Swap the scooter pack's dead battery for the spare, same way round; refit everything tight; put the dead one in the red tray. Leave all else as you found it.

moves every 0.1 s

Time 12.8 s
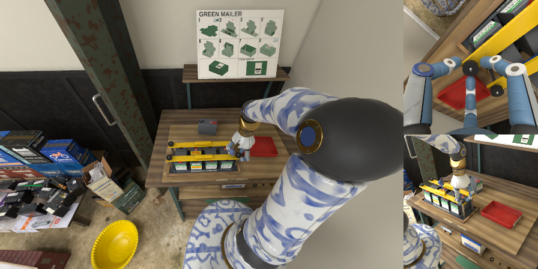C548 R542644346500600500476500597035t500474647i522513647m478513647e544538277

R500500500500562499500
R500500500500562499500
R500500500500562500500
R500499500501562500500
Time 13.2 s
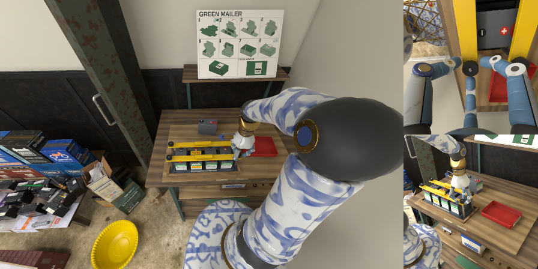C548 R542644346500600500561500579035t500474647i522513647m478513646e543538277

R500499500501561499500
R500500500500561499500
R500500500500562500500
R500500500500562500500
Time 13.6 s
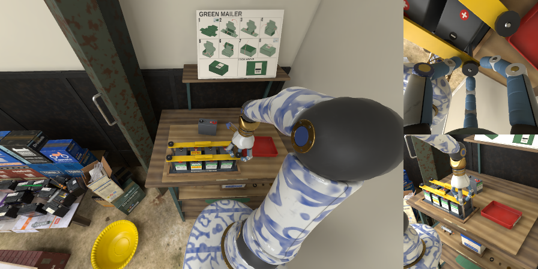C548 R542644346500600500600500502035t500474647i522513647m478513646e542538277

R500500500500562500500
R500500500500562499500
R500500500500561499500
R500499500500562499500
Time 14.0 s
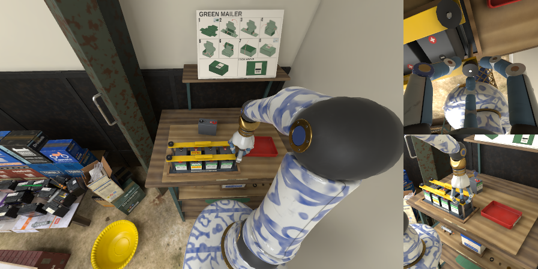C548 R542644346500600500564500423035t500474647i522513647m478513646e542538278

R500499500501558499500
R500500500501537500500
R500500500500515500500
hold
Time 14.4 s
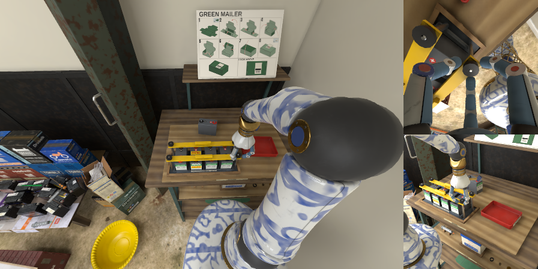C548 R542644346500600500524500403035t500474647i522513647m478513646e541537277

hold
R500500499500498500500t500504500i497498500m502499500
R500500499500497500500t500506500i496497500m504498500
R500500500500496500500t500506500i495497500
